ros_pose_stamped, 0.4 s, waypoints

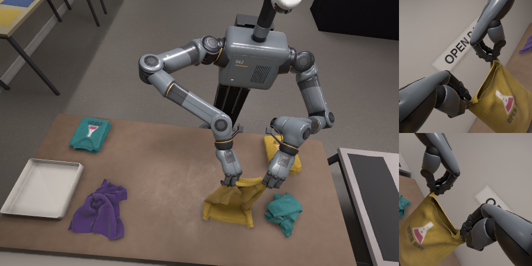R 633 -86 384, 31 0 -95, 86 43 28, 0, tips 16 47 120, 24 53 123, 6 58 125, -13 51 121. L 625 63 384, 30 -2 -95, -87 41 -28, 0, tips 16 -44 121, 24 -56 125, 6 -56 125, -13 -49 121. Base. Camera 846 -233 1085, -50 2 -87, -8 99 7
right_pose: {position: {x: 0.6328, y: -0.0864, z: 0.3841}, orientation: {x: 0.527, y: 0.835, z: 0.084, w: 0.131}}
right_gripper: {position: 0.0000}
right_thumb: {thumb_x: 0.0155, thumb_y: 0.0469, thumb_z: 0.1201}
right_index: {index_x: 0.0240, index_y: 0.0527, index_z: 0.1232}
right_middle: {middle_x: 0.0056, middle_y: 0.0583, middle_z: 0.1254}
right_ring: {ring_x: -0.0129, ring_y: 0.0506, ring_z: 0.1212}
left_pose: {position: {x: 0.6252, y: 0.0631, z: 0.3842}, orientation: {x: -0.537, y: 0.830, z: -0.089, w: 0.124}}
left_gripper: {position: 0.0000}
left_thumb: {thumb_x: 0.0161, thumb_y: -0.0443, thumb_z: 0.1215}
left_index: {index_x: 0.0243, index_y: -0.0561, index_z: 0.1250}
left_middle: {middle_x: 0.0056, middle_y: -0.0558, middle_z: 0.1248}
left_ring: {ring_x: -0.0127, ring_y: -0.0491, ring_z: 0.1212}
base: {forward: 0.0000, left: 0.0000, turn_left: 0.000}

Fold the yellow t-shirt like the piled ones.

right_pose: {position: {x: 0.5811, y: -0.0880, z: 0.3354}, orientation: {x: 0.529, y: 0.839, z: 0.067, w: 0.107}}
right_thumb: {thumb_x: 0.0201, thumb_y: 0.0637, thumb_z: 0.1119}
right_index: {index_x: 0.0231, index_y: 0.0411, index_z: 0.1183}
right_middle: {middle_x: 0.0056, middle_y: 0.0483, middle_z: 0.1208}
right_ring: {ring_x: -0.0130, ring_y: 0.0506, ring_z: 0.1212}
left_pose: {position: {x: 0.5734, y: 0.0620, z: 0.3364}, orientation: {x: -0.540, y: 0.833, z: -0.075, w: 0.098}}
left_thumb: {thumb_x: 0.0206, thumb_y: -0.0659, thumb_z: 0.1107}
left_index: {index_x: 0.0224, index_y: -0.0387, index_z: 0.1173}
left_middle: {middle_x: 0.0056, middle_y: -0.0471, middle_z: 0.1205}
left_ring: {ring_x: -0.0128, ring_y: -0.0491, ring_z: 0.1212}
